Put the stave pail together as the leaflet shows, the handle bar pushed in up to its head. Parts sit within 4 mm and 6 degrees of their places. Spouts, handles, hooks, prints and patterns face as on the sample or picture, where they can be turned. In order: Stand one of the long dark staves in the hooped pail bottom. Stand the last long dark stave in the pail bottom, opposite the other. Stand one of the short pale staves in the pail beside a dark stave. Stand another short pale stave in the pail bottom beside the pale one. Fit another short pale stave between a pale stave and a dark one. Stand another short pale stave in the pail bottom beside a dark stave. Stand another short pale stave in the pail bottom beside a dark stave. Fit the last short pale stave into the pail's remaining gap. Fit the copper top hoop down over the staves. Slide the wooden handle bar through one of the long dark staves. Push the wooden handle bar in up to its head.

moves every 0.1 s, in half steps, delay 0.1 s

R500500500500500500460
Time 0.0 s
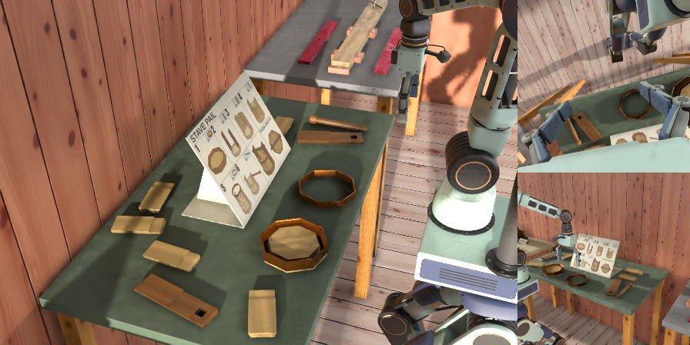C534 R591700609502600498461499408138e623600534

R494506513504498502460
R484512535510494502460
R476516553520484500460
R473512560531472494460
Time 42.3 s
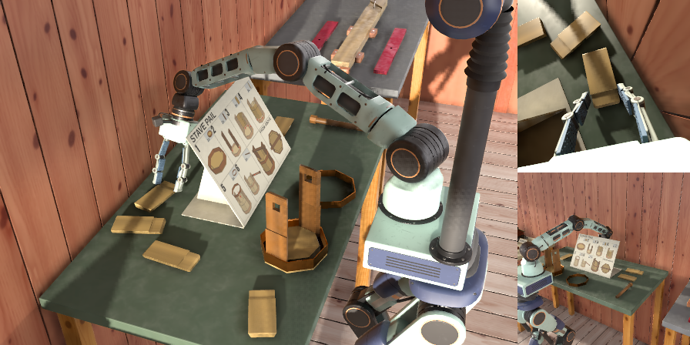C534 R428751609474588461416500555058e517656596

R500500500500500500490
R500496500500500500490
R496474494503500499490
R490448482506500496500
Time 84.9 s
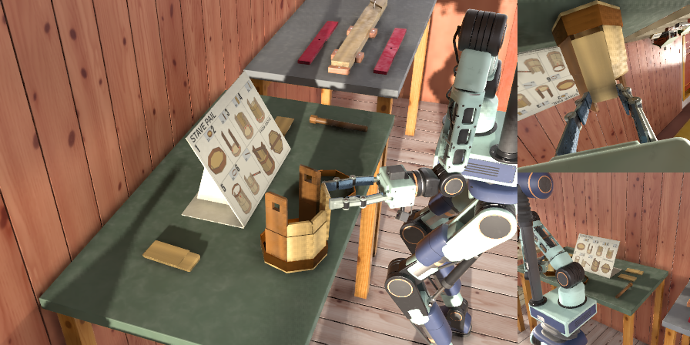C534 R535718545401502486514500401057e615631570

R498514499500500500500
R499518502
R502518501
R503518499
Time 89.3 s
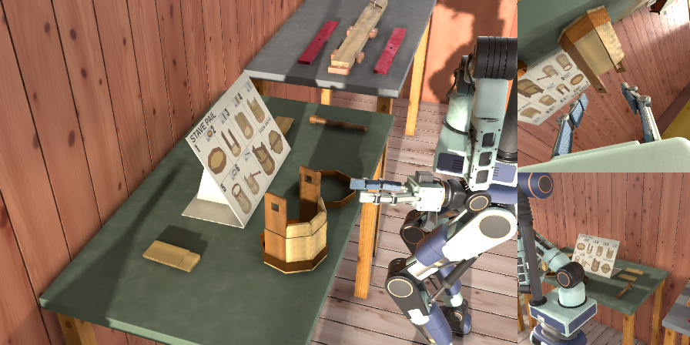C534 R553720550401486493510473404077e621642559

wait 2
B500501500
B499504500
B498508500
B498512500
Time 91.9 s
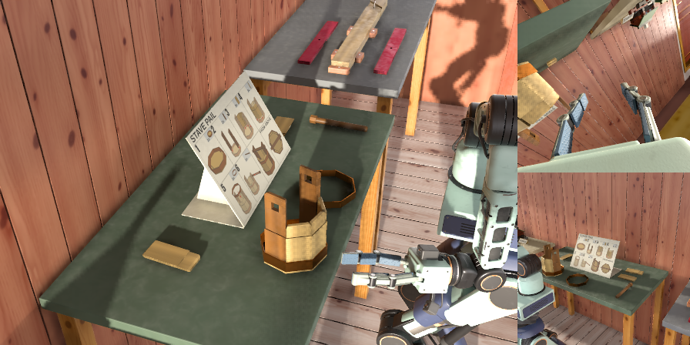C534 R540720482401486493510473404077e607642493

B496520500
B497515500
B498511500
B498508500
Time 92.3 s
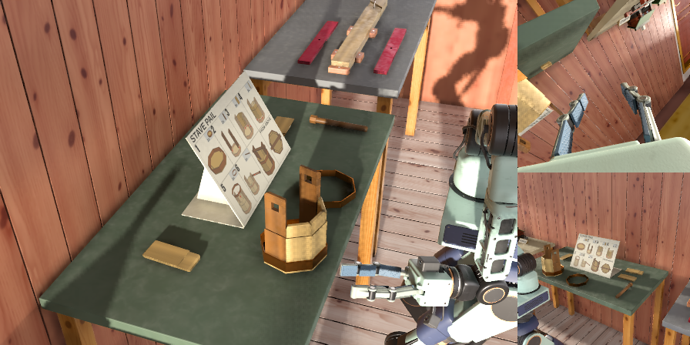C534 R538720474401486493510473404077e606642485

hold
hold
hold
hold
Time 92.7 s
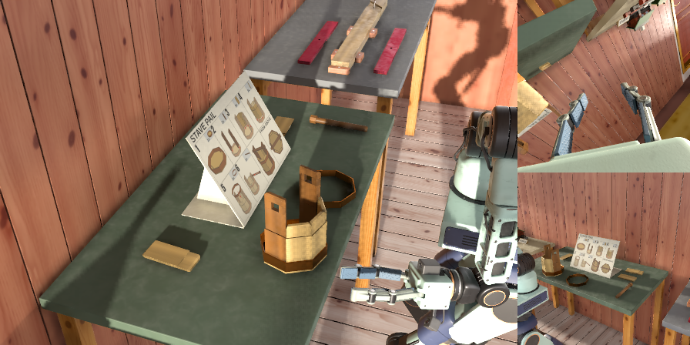C534 R538720473401486493510473404077e605642482

hold
R490500508490504502500e507506494
R475502517479508504500e509514489
R465504524464512506500e494520489
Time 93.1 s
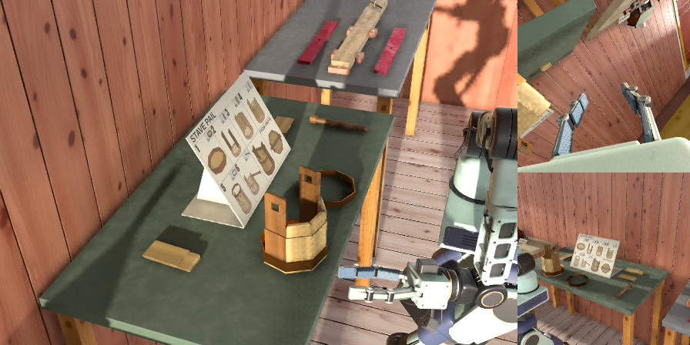C534 R536720474401485496509468406077e606642482

R459506528455516508500
R454508530449518510500
R452508529449518510500
R452510529449516510500
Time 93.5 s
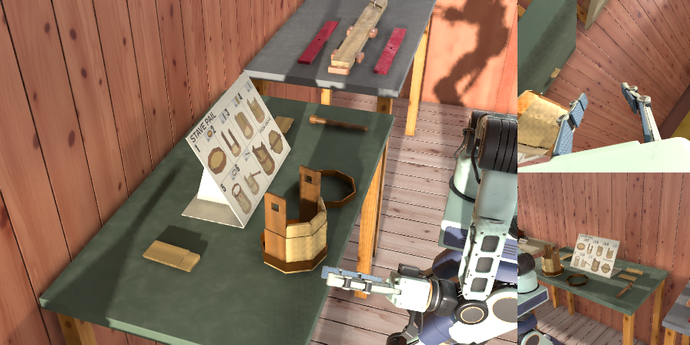C534 R527722480403480514501439421077e602648480

R450512528451516511500
R449512530450516513500
R447512531450516513500
R447514531450514513500
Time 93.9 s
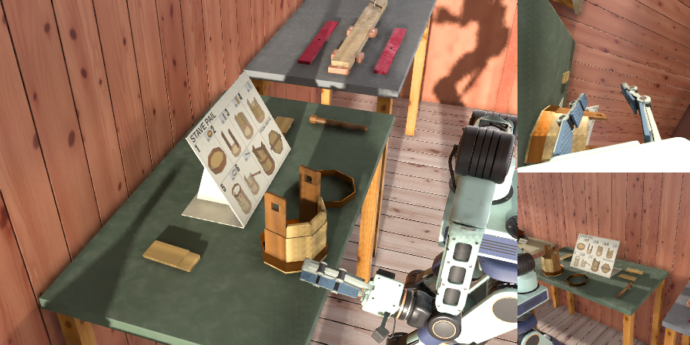C534 R516724486408481534500413450077e593652481

R445514530450514515500
R445514530450514515500
R444514532450514515500
R442514531451512515500
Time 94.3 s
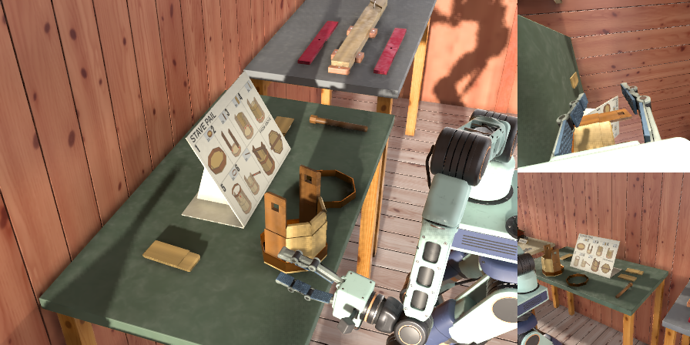C534 R504727493414487550507401486077e584655485

R441516533451510515500
R441516533451510515500
R440514535451510517500
R441516533451510515500
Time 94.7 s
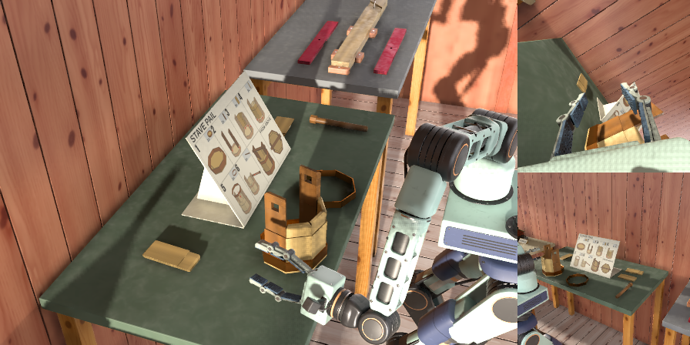C534 R491730500421498561519404522077e575656490

R440516535450508515500
R440516536449508516500
R440516536451508517500
R440518536451506517500e475488535
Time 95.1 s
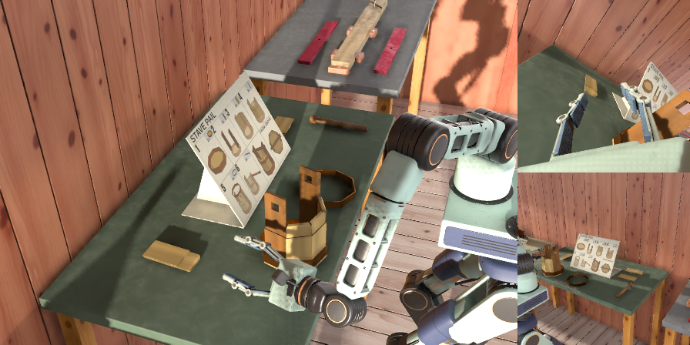C534 R479734507424510564532419550077e567655498

R439518538449504516500
R438518540449502516500
R438518540450502515500
R439518543448500514500
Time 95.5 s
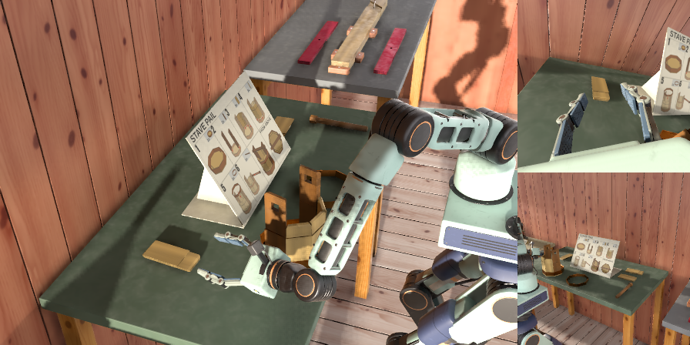C534 R464738516425527560544453576077e561652506

R443518544450496515500
R449518545453496512500e478478563
R457520538459494508500e480482559
R468520527471494507500
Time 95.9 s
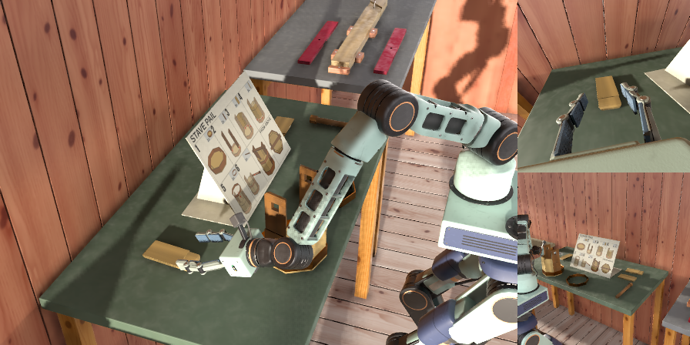C534 R452742526421539547546488588077e556648519

R481520518480494504500
R494514508
hold
R500500500
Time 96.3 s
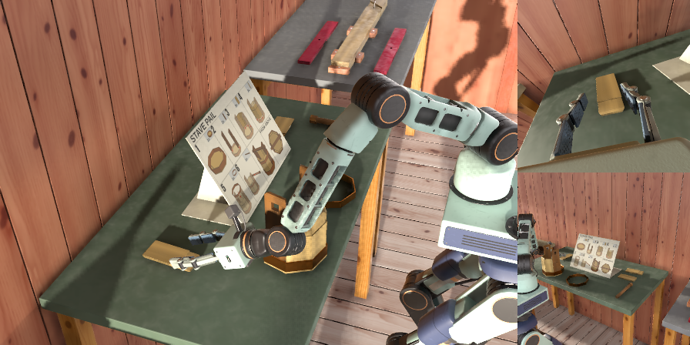C534 R448746529418542539543500590077e554647525

hold
hold
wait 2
R501510507498502499500
R501522513
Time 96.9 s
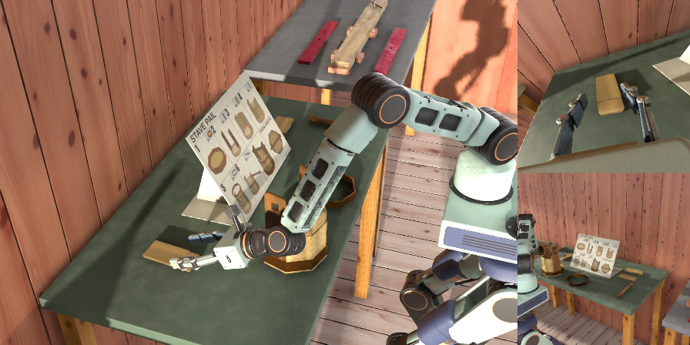C534 R448746529418542539543499590077e554647525

R500528511
R501524503
R502514501
hold
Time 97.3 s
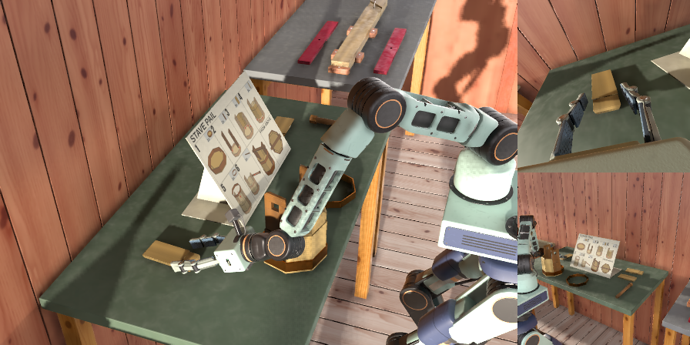C534 R448751531419543540544500590077e552650525

R500500500
hold
R500500500500500500460
R500500500500500500460
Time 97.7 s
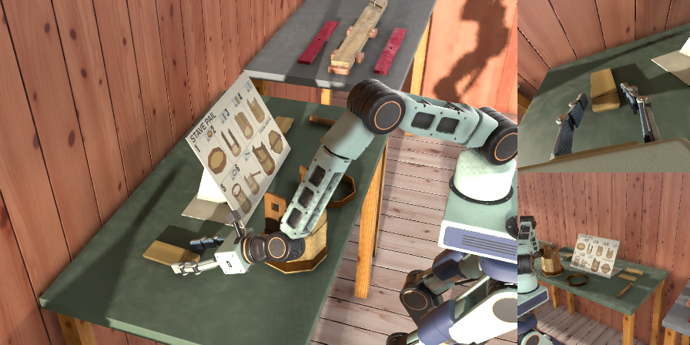C534 R448751531419543540544500590077e552650525

R500500500500500500460
R500500500500500500460
R500500500500500500490
R500500500500500500490
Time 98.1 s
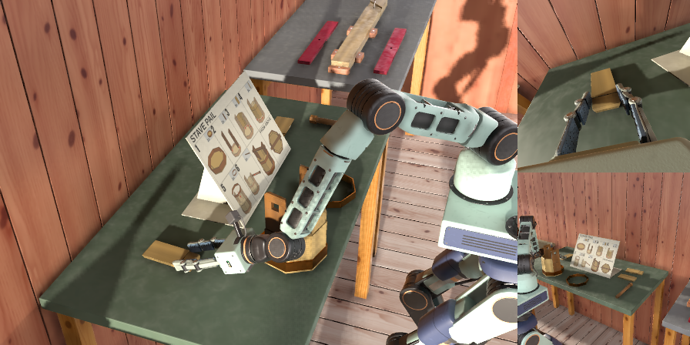C534 R448751531419543540544500590057e552650525

R498496499500500500490
R495476496497502501500
R487452490
R470428478491504500500
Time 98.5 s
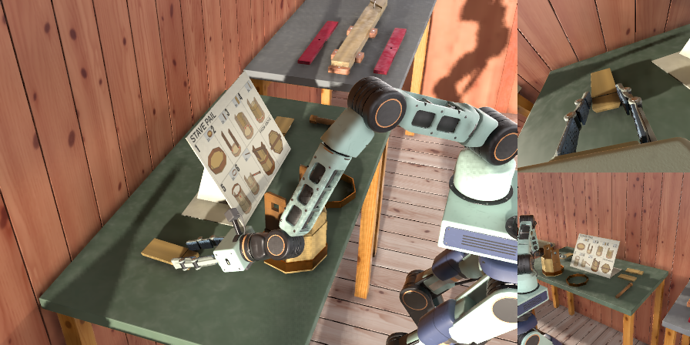C534 R448748531419543540545501589057e552649526

R453414468483504503500
R445408466475498502500
R447416472470490499500
R462430487470478498500
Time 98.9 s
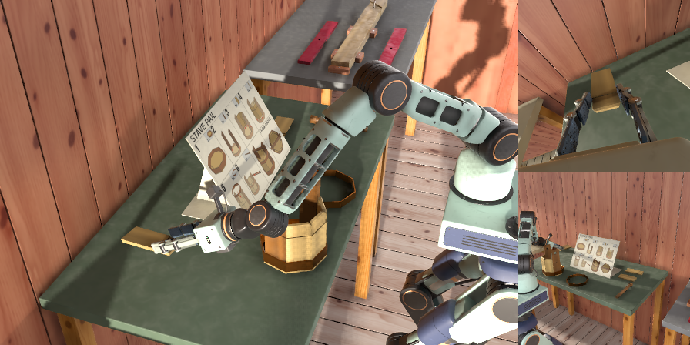C534 R438730524419548534545514588057e555642530

R483446503471468496500
R507462519477462492500
R524472530483460488500
R537484539489460486500
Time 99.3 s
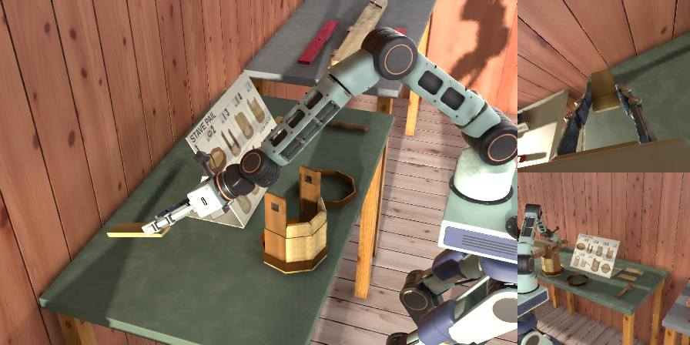C534 R435719525417556504525530592057e560630544

R547490547494460484500
R552494550498462484500
R549496546501466483500
R542498539502474486500
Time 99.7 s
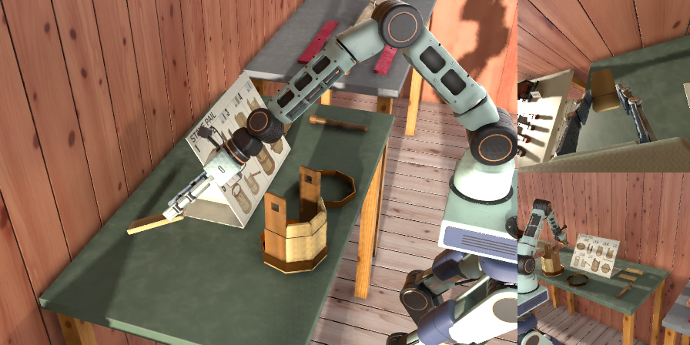C534 R445716535426564480501532595057e567622564

R536502532503480488500
R522504519501488492500
hold
R500502500
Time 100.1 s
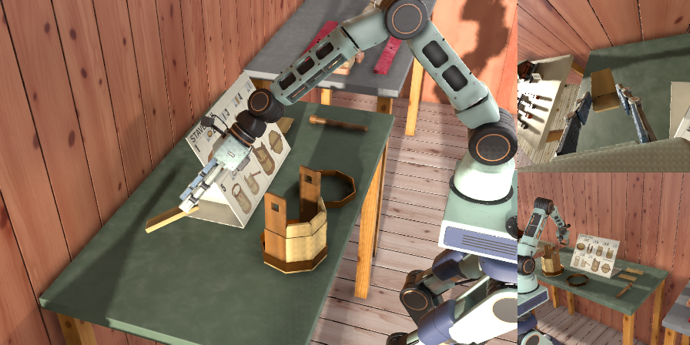C534 R451716540434569471492531595057e571620569

hold
hold
hold
B500501500
B501504500
